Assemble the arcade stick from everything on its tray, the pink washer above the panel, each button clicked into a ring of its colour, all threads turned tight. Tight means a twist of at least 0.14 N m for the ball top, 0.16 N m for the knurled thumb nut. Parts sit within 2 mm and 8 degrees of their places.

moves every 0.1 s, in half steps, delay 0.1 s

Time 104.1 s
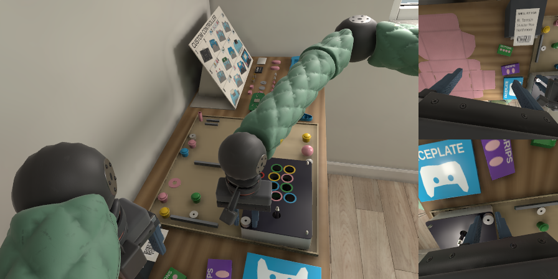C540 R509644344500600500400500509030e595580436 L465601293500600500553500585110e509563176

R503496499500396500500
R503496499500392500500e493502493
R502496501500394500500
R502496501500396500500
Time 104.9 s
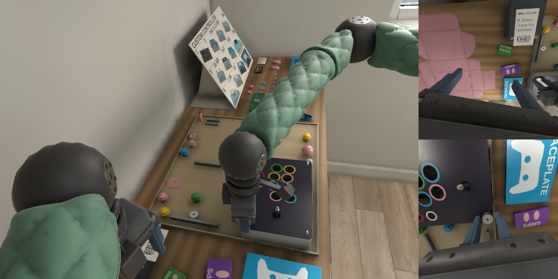C540 R509644344500600500498500400030e596580436 L465601293500600500553500585110e509563176

R503496502500420500500e493500493
R504496501500464500500
R503496499
hold
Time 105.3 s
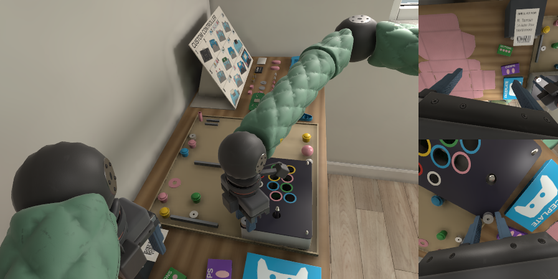C540 R509644344500600500552500414030e596579436 L465601293500600500553500585110e509563176

R502498501500502500469
R502498501500514500500
R504498501500534500500
R504498501500562500500
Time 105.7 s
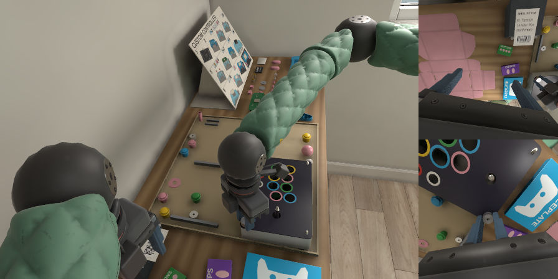C540 R509644344500600500548500412021e595580436 L465601293500600500553500585110e508563176

R504498501500588500500
R503498499500604500500
R503498499500608500500
R503498499500608500500
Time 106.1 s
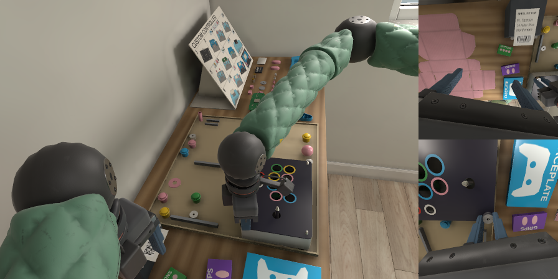C540 R509644344500600500489500401021e596580436 L465601293500600500553500585110e509563176

R504498498500606500500
R504498498500608500500e493504493
R504498498500608500500
R504498498500606500500
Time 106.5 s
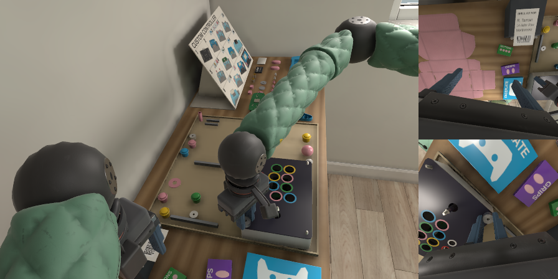C540 R509644344500600500419500441021e596580436 L465601293500600500553500585110e509563176

R502498497499606502500
R502498497499608502500
R502498497499608502500e493504493
R501498498499608502500
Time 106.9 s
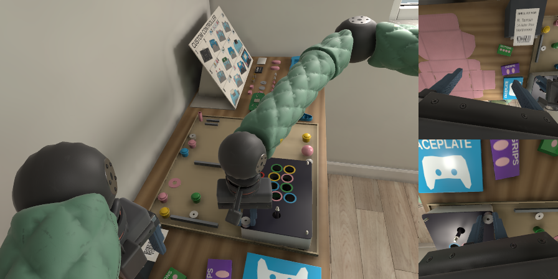C540 R509644344500600500402500517021e596580436 L465601293500600500553500585110e509563175

R501498498499606502500
R501498498499608502500
R501498498500608500500
R499498497500608500500e493504493
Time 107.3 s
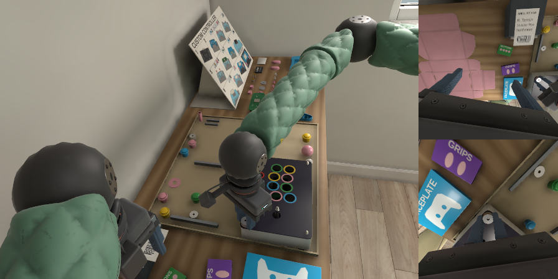C540 R509644344500600500445500584021e596580436 L465601293500600500553500585110e509563175

R499498497499608502500
R500498500501608503500
R500498500501608503500
R500498500499608502500e493504493
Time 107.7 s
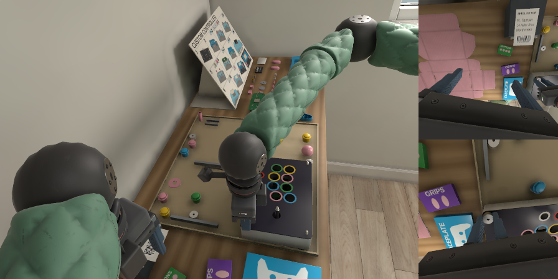C540 R509644344500600500524500597021e596580436 L465601293500600500553500585110e509563176

R500498500500608500500
R500498500500608500500
R500498500500606500500
R502498501500606500500
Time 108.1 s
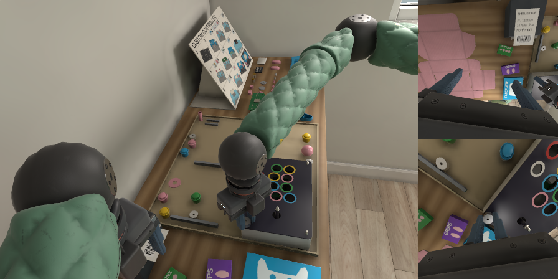C540 R509644344500600500587500549021e595579436 L465601293500600500552500585110e509563176

R502498501502606501500
R502498501500594500500
R502498501500554500500
R502498501500518500500
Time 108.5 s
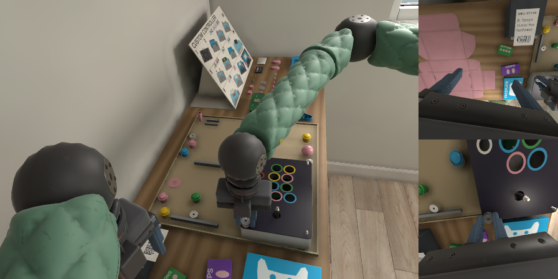C540 R509645344500600500597500475021e595579436 L465601293500600500553500585110e508563176

Re493502493
hold
hold
R502498501500478500510
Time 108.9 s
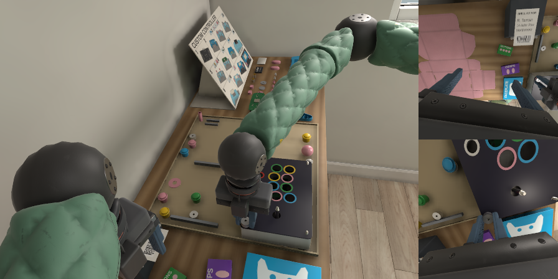C540 R509645344500600500594500467020e595579436 L465601293500600500553500585110e508562176

R502498501499452502500
R502498501499426502500
R504496501500406500500
R503494499502398501500
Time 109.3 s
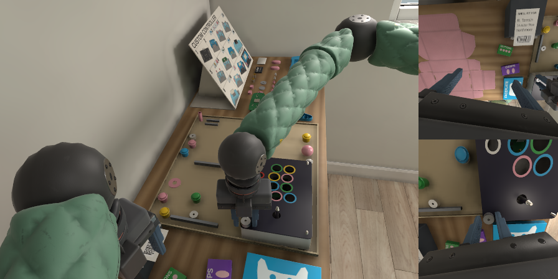C540 R509645344500600500600500500030e596579436 L465601293500600500553500585110e508563176

R503496499502396501500
R503496499500394500500
R503496499500394500500e493504493
R502498501500394500500
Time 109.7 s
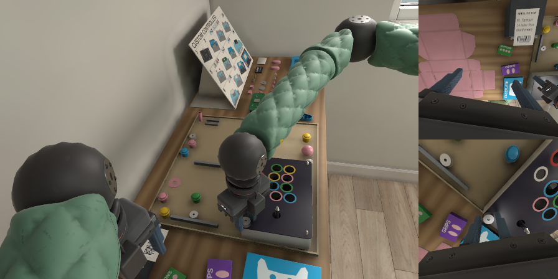C540 R509644344500600500570500571030e595580436 L465601293500600500553500585110e509563175

R504498501500396500500
R504498501500394500500
R502496501500396500500
R502496501500394500500
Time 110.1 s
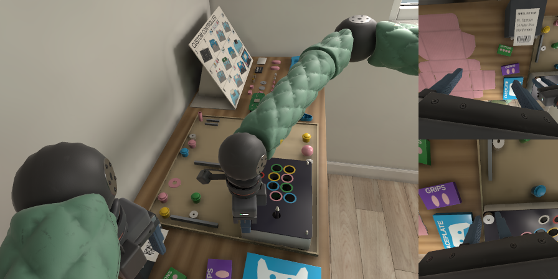C540 R509645344500600500498500600030e595580436 L465601293500600500553500585110e509563176

R503496499500394500500
R503496499500394500500
R503496499500392500500e493506493
R502498501500394500500
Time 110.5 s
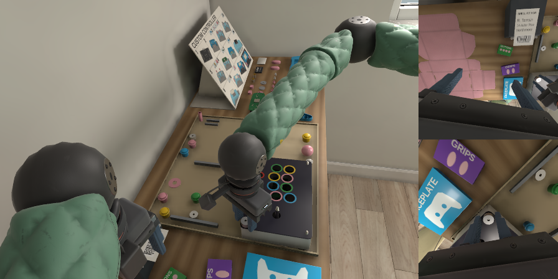C540 R509644344500600500426500568031e595580436 L465601293500600500553500585110e509563176

R502498501500398500500
R504498501500396500500
R504496501500396500500
R502496501500396500500e493506493
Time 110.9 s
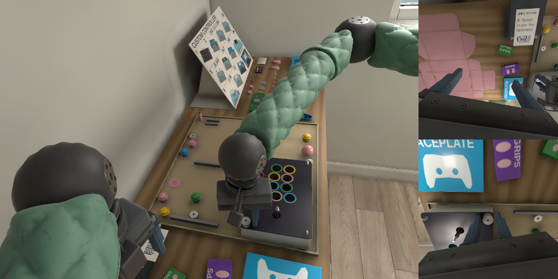C540 R509645344500600501400500493031e595580436 L465601293500600500553500585110e509563176

R502496501498396499500
R503496499500394500500
R503498499500394500500
R503498499500394500500
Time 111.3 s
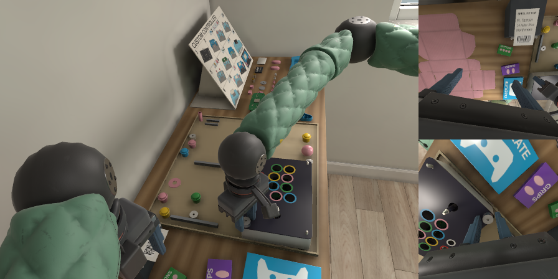C540 R509644344500600500435500424031e596580436 L465601293500600500553500585110e509563176

R502496501500396500500e495502494 Le495504511
R502496501500394500500
R503496499500396500500
R504498501500422500500
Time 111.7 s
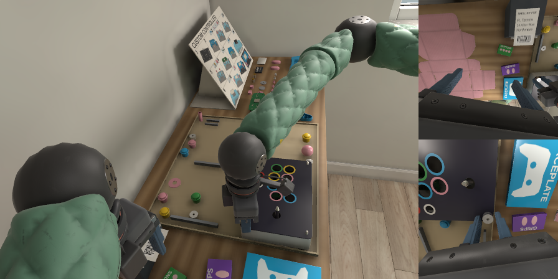C540 R509644344500600500510500400030e595580436 L465601293501600500553500585110e509563176

R503498502500466500500
hold
hold
R503496499500504500469
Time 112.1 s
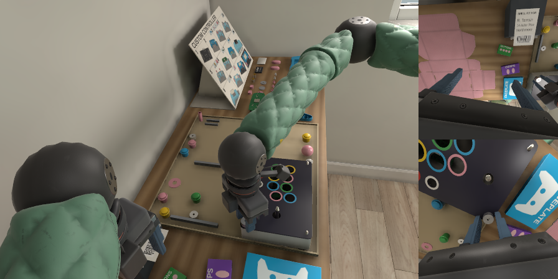C540 R509644344500600500544500410030e596580436 L465601293500600500553500585110e509563176

R503498499500522500500
R503498499500546500500
R503498499500572500500
R503496499499594502500
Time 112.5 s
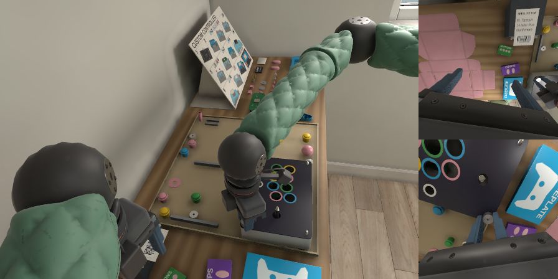C540 R509645344500600500527500404022e595581436 L465601293500600500553500585110e509563176

R503496499499606502500e493502493
R503496499500606500500 Le492510512
R503496499500606500500
R503496499500606500500
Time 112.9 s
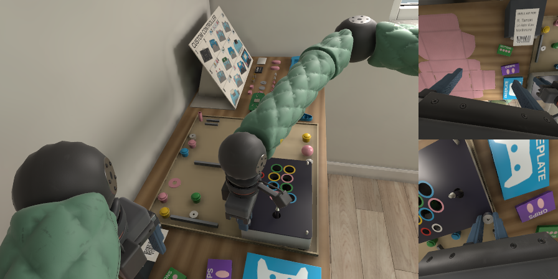C540 R509645344500600500454500411021e596580436 L465601293500600500553500585110e508563176

R503496499500608500500
R503496499500606500500
R501496498499608502500
R501496498499606502500e493502493
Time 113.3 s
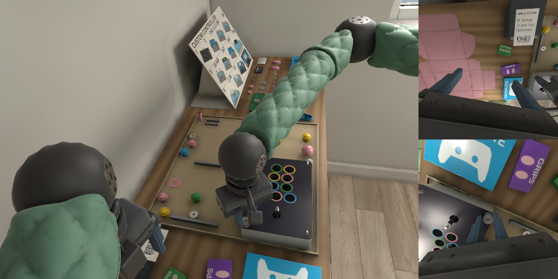C540 R509645344500600501404500472021e595580436 L465601293500600500553500585110e508563176

R501496498499606502500
R503496499500606500500
R503496499500608500500
R503496499499606502500
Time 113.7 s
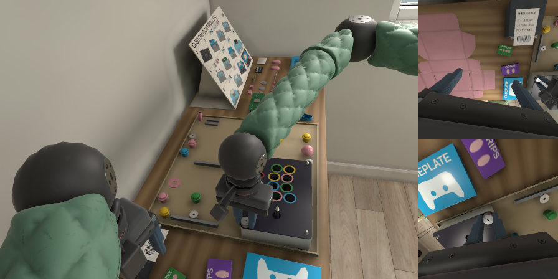C540 R509645344500600500414500551021e595580436 L465601293500600500553500585110e508563176

R503496499499606502500
R503496499500606500500
R503496499500606500500e493502493
R503498499500608500500
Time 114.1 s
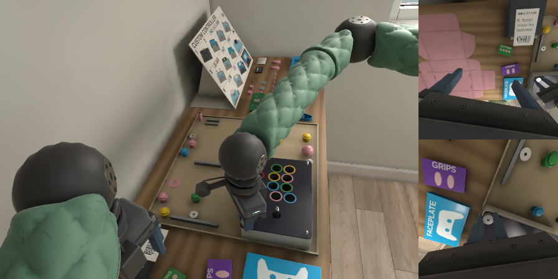C540 R509645344500600500476500597021e595580436 L465601293500600500553500585110e508563176

R503498499500608500500
R503498499500608500500
R503498499500606500500
R503498499500606500500
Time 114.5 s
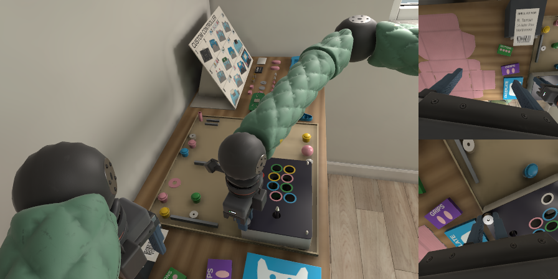C540 R509645344500600500555500584022e595580436 L465601293500600500553500585110e508563176

R503496499499606502500e493502493
R501496498499604502500
R501496498500570500500
R501498498500528500500
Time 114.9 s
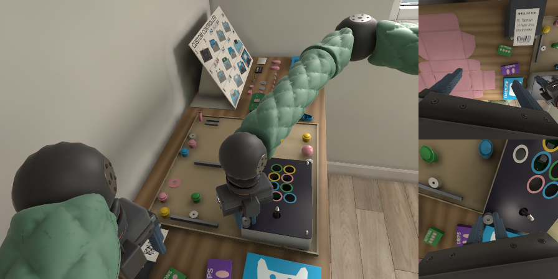C540 R509645344500600500598500519022e596579436 L465601293500600500553500585110e508563176

hold
R502498501
R502498501499504502500
R502498501500536500500
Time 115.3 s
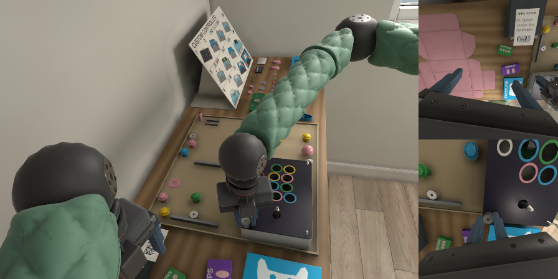C540 R509645344500600500600500507022e595579435 L465601293500600500553500585110e508563176

R503496499500572500500
R503496499499562502500
hold
R503496499500504500500
